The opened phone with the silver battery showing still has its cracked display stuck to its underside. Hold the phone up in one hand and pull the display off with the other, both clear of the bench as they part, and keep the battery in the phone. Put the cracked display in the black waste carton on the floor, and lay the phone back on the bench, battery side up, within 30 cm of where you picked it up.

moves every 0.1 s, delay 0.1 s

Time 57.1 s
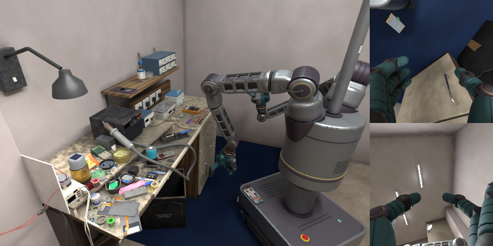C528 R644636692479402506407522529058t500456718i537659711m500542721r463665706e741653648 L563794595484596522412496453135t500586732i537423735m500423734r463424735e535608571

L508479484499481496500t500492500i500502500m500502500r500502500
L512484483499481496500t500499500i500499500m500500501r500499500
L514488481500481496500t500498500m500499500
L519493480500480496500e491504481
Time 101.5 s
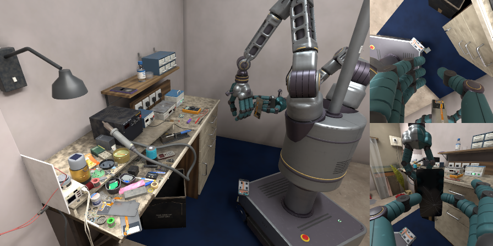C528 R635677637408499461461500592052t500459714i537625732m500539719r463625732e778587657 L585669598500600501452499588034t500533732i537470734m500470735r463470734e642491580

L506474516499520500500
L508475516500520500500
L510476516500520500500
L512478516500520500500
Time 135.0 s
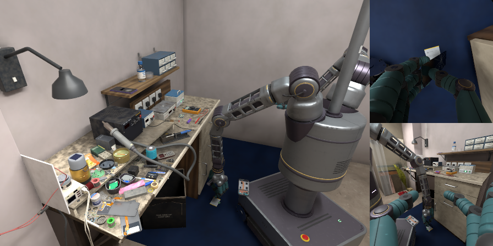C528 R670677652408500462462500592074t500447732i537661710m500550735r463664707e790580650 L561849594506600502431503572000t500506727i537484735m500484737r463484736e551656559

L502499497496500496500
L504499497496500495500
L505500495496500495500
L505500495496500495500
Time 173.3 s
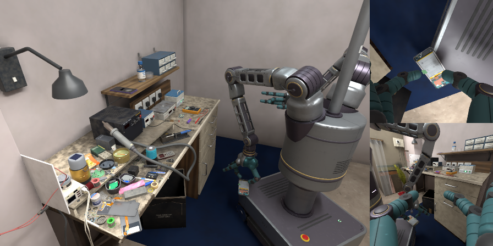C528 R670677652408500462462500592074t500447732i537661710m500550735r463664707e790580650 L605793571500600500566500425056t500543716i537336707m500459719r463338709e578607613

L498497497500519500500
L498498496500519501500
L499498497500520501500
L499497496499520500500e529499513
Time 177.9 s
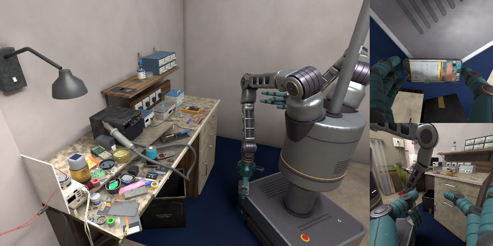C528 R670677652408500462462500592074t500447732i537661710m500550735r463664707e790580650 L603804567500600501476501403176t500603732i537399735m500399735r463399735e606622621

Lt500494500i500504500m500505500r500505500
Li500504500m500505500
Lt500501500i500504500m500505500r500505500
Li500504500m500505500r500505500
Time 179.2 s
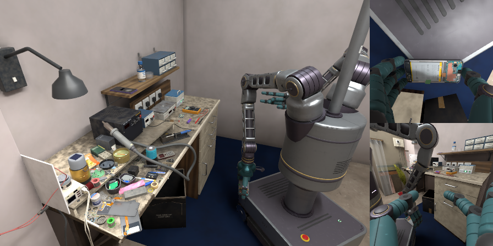C528 R670677652408500462462500592074t500447732i537661710m500550735r463664707e790580650 L603805567500600501476501403168t500603731i537412734m500407734r463412734e607622621

Lt500469502i500512501m500514501r500514501
Lt500469503i500516502m500513502r500516502
Lt500469502i500518501m500515501r500519501
hold
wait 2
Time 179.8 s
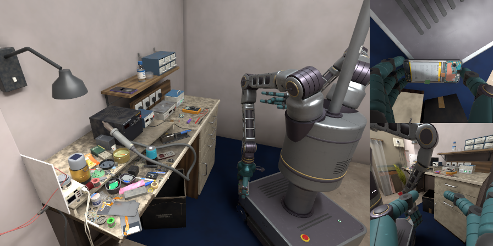C528 R670677652408500462462500592074t500447732i537661710m500550735r463664707e790580650 L603805567500600501476501403160t500599732i537412735m500410734r463412734e607622621

L500496500
L500491500
L500488500
L499489500
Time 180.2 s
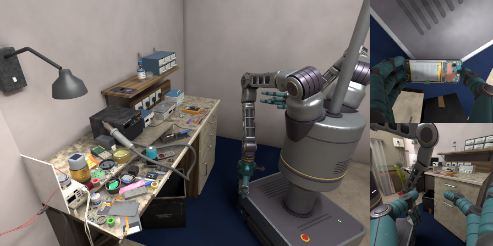C528 R670677652408500462462500592074t500447732i537661710m500550735r463664707e790580650 L604803567500600501476501403160t500599732i537412734m500411734r463413734e607620622

Le505494503
hold
hold
hold
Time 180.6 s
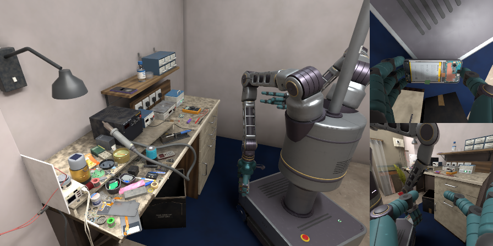C528 R670677652408500462462500592074t500447732i537661710m500550735r463664707e790580650 L603800567500600501476501403160t500599732i537412734m500411734r463413734e608618623

L500500500
R499498500 L500497500
R499493500e500493500 L500493500e500491500
R499487501e500487500 L500488500e500486500
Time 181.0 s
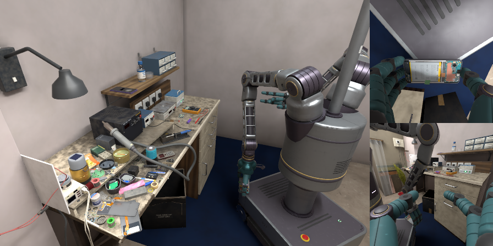C528 R670676652408499462462500592074t500447732i537661710m500550735r463664707e790579650 L603799567500600501476501403160t500599732i537412734m500411734r463413734e608618623

R499482501e500482500 L499483500e501481500
R499480500e500479500 L500479500e502478501
R499474500e501474499 L499473500e502472502
R499474500e501474499 L500474500e501473502
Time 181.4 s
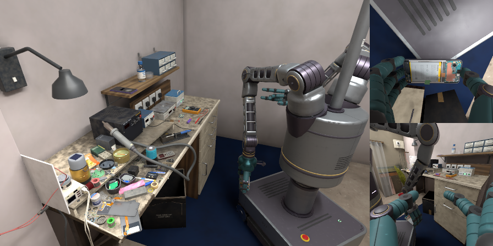C528 R670670652408499462462500592074t500447732i537661710m500550735r463664707e790572650 L603792567500600501476501403160t500599732i537412734m500411734r463413734e607610623

R499479500e501478499 L499479500e501478501
R499483500e500483500 L500484500e501481500
R499480500e501481500 L499480501e502478500
R499477500e501478500 L499477501e502475501
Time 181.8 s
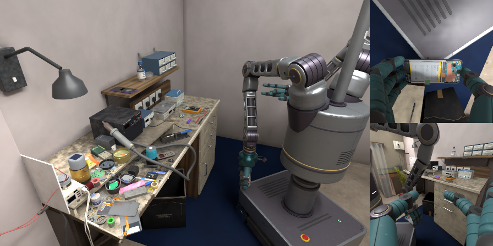C528 R670659652408500462462500592074t500447732i537661710m500550735r463664707e790563650 L604782567500600501476501403160t500599732i537412734m500411734r463413734e607601623

R499479500e500479500 L499478500e502477501
R499482500e500481500 L500482500e501480500
R499480500e500480500 L500480500e502478500
R499478500e501478500 L499478500e502476501
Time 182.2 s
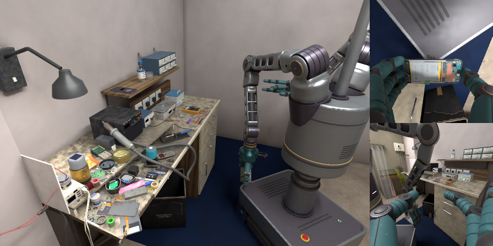C528 R670651652408500462462500592074t500447732i537661710m500550735r463664707e790554650 L604774567500600501476501403160t500599732i537412734m500411734r463413734e607592623

R499477500e501478500 L499477500e502476501
R499480500e501480500 L499480500e502478501
R499480501e500480500 L500480500e502478501
R499480500e500480500 L500480500e502478501
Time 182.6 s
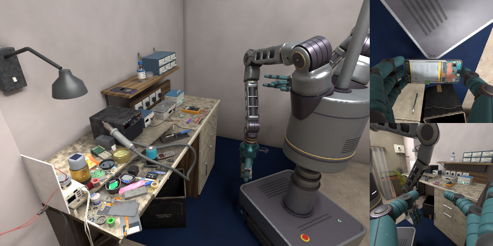C528 R670641652408500462462500592074t500447732i537661710m500550735r463664707e790544650 L603763567500600501476501403160t500599732i537412734m500411734r463414734e607583623

R498479500e501480500 L500480501e502478501
R498481500e501481500 L499481501e502479500
R499479500e501479500 L499479500e502477500
R499478501e500478500 L499477500e502476501
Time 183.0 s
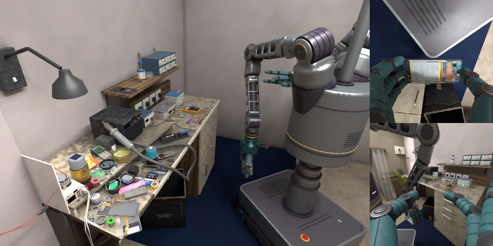C528 R670632652408500462462500592074t500447732i537661710m500550735r463664707e790536650 L604755567500600501476501403160t500599732i537412734m500411734r463414734e607574623

R499479501e500479500 L500479500e502478501
R499483500e500483500 L500483500e502481500
R499486500e500486501 L499486500e502484499
R499491500 L499491500e502489499
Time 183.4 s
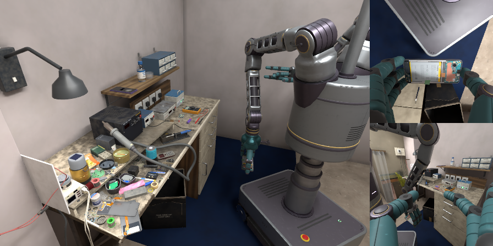C528 R670624652408500462462500592074t500447732i537661710m500550735r463664707e790527650 L604747567500600501476501403160t500599732i537412734m500411734r463414734e607566623

Le502495500
hold
hold
hold
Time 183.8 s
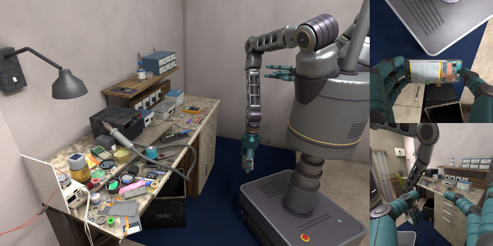C528 R670623652408500462462500592074t500447732i537661710m500550735r463664707e790525651 L604745567500600501476501403160t500599732i537412734m500411734r463414734e607563622

hold
L496495500500495500500
L493489499500490500500
L489484499500485499500
L487482499500482499500
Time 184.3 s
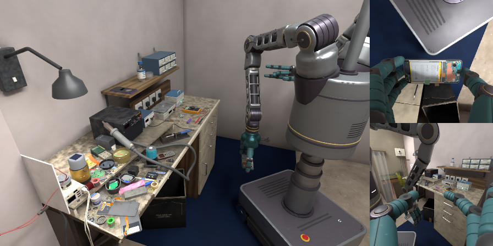C528 R670622652408500462462500592074t500447732i537661710m500550735r463664707e790525650 L603744567499600501481501402160t500599732i537412734m500411734r463414734e604561622

L486481499500480499500
L487480498500480499500
L487480499500480499500
L486480499500480499500
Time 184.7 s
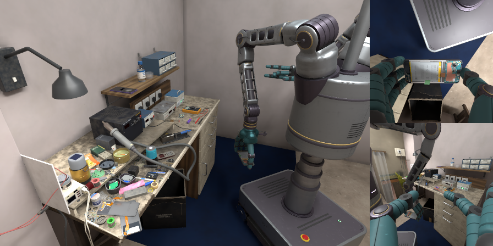C528 R670622652408500462462500592074t500447732i537661710m500550735r463664707e790525650 L597735566499600501510501401160t500599732i537412734m500411734r463414734e589551619

L486481499500480499500
L486481498500481499500
L487481498500481499500
L487480499500481499500e473474484
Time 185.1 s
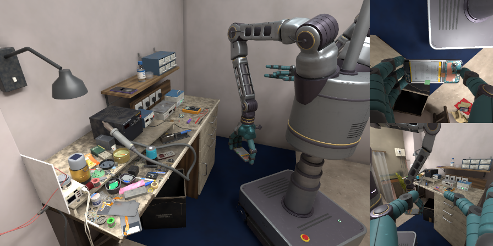C528 R670622652408499462462500592074t500447732i537661710m500550735r463664707e790525650 L592726565499600501538501408160t500599732i537412734m500411734r463414734e575541613

L486481499500480499500
L487481499500480499500
L486481499500480499500
L487480498500481499500
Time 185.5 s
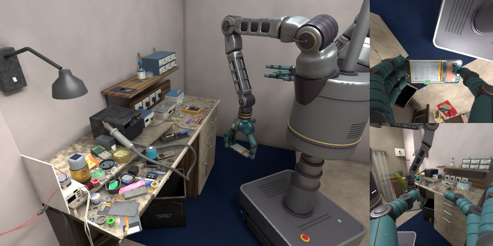C528 R670622652408499462462500592074t500447732i537661710m500550735r463664707e790525650 L587718565499600501563501423160t500599732i537412734m500411734r463414734e564531606

L486480498500481499500
L487480498500481499500
L486481497500480499500
L486481496500481499500
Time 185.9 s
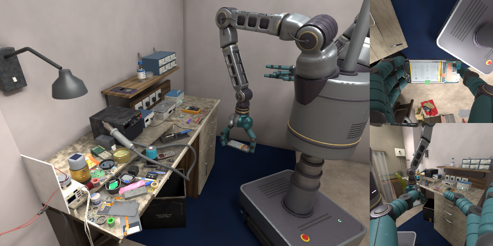C528 R670622652408499462462500592074t500447732i537661710m500550735r463664707e790525650 L582709564499600500583501444160t500599732i537412734m500411734r463414734e554520597

L486480495500481499500
L487480494500481500500
L486480493501480500500
L487480492501480499500
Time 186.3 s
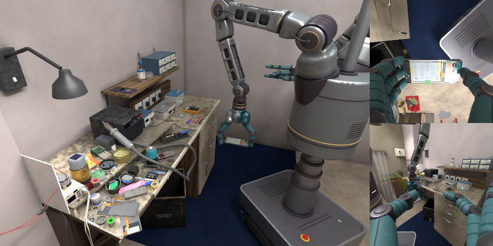C528 R670622652408499462462500592074t500447732i537661710m500550735r463664707e790525650 L577702563500600500594500466160t500599732i537412734m500411734r463414734e547510587

L486479492501480499500
L487479491500481499500
L487479490500481500500
L486479490500481500500
